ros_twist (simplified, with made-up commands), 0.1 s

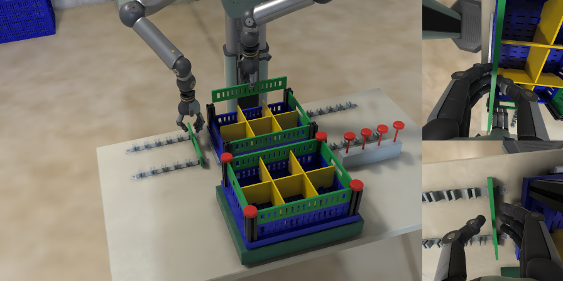R 442 -334 88, 0 0 -100, -15 99 0, 26, tips 0 -23 145, 23 21 147, 0 21 146, -23 21 147. L 355 -65 217, -7 0 -100, 99 15 -7, 2, tips 0 13 144, 23 -7 146, 0 -7 146, -23 -7 146. Base. Camera 1978 -348 1314, -76 5 -65, 11 99 -6

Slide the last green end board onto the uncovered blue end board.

right_twist: {linear: {x: 0.000, y: 0.000, z: 0.000}, angular: {x: 0.00, y: 0.00, z: 0.00}}
right_gripper: {position: 0.026}
right_thumb: {thumb_x: 0.000, thumb_y: 0.000, thumb_z: 0.000}
right_index: {index_x: 0.000, index_y: 0.000, index_z: 0.000}
right_middle: {middle_x: 0.000, middle_y: 0.000, middle_z: 0.000}
right_ring: {ring_x: 0.000, ring_y: 0.000, ring_z: 0.000}
left_twist: {linear: {x: 0.006, y: 0.002, z: -0.022}, angular: {x: 0.00, y: 0.00, z: 0.00}}
left_gripper: {position: 0.000}
left_thumb: {thumb_x: 0.000, thumb_y: 0.000, thumb_z: 0.000}
left_index: {index_x: 0.000, index_y: 0.000, index_z: 0.000}
left_middle: {middle_x: 0.000, middle_y: 0.000, middle_z: 0.000}
left_ring: {ring_x: 0.000, ring_y: 0.000, ring_z: 0.000}
cmd_vel: {linear: {x: 0.000, y: 0.000}, angular: {z: 0.00}}
